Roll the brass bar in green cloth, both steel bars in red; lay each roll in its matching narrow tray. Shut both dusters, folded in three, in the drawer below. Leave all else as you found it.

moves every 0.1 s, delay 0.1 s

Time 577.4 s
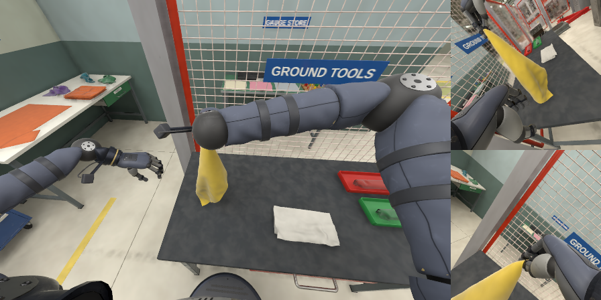C546 R488578347497593538493462592000t514549623i523554627m503545624r488547622l472549609e572530306 L425624336517599504404517476040t515481625i521426626m504426625r487425621l473423609e366570258 E505545

R520518500
R520517500500501500500
R521516501500502500500
R521517501
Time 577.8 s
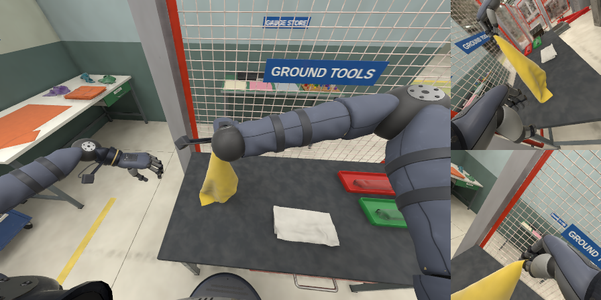C546 R497587347498593538495462592000t514549623i523554627m503545624r488547622l472549609e579535306 L425624336517599504404517476040t515481625i521426626m504426625r487425621l473423609e366570258 E505545

R521517500500501500500e518505495
R522516500500502500500
R522514501
R522515501500501500500
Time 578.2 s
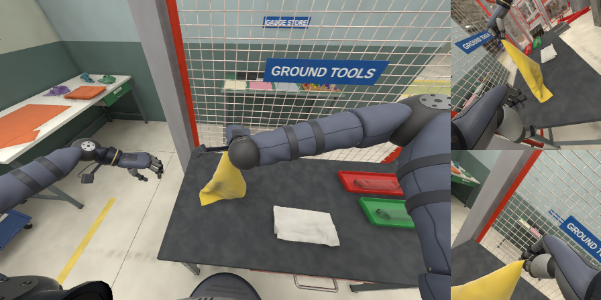C546 R505593347499593538497462592000t514549623i523554627m503545624r488547622l472549609e585537304 L425624336517599504404517476040t515481625i521426626m504426625r487425621l473423609e365570258 E505545

R522516501500502500500
R522515501
R523514501500501500500e516505492
R523514500500502500500
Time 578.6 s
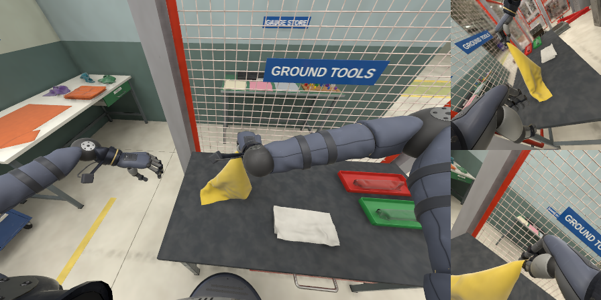C546 R515599348499592538499462592000t514549623i523554627m503545624r488547622l472549609e593542301 L425624336517599504404517476040t515481625i521426626m504426625r487425621l473423609e365570258 E505545

R522515500
R522515500499502500500
R522514501
R518511501500502500500
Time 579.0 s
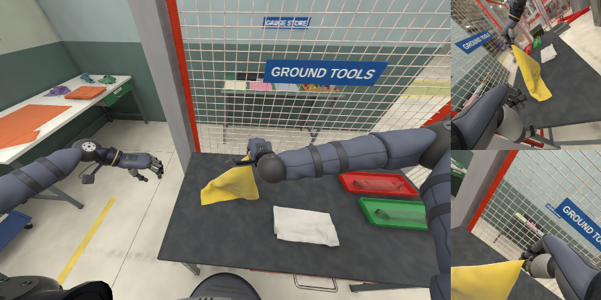C546 R526608348500593537502463593000t514549623i523554627m503545624r488547622l472549609e603546296 L425625336517599504404517476040t515481625i521426626m504426625r487425621l473423609e366571258 E505545

R513509500e506504495
R507505500e504500497
hold
hold
